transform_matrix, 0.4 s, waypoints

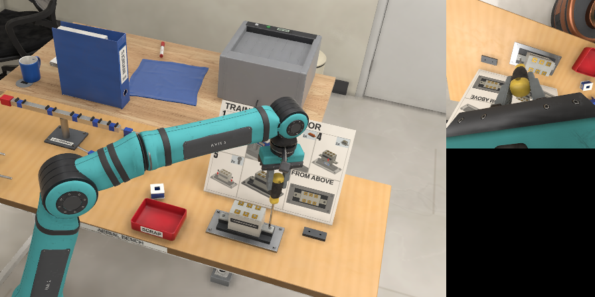R 561 -500 217, 0 1 -100, -59 81 1, 31. Camera -531 -771 1230, 72 29 -63, 41 -91 6
matrix: -0.811 -0.585 -0.004 0.561 -0.585 0.811 0.006 -0.500 0.000 0.007 -1.000 0.217; gripper: 0.031

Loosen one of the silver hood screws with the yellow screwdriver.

matrix: -0.902 0.431 0.004 0.561 0.431 0.902 -0.002 -0.502 -0.005 0.000 -1.000 0.218; gripper: 0.022
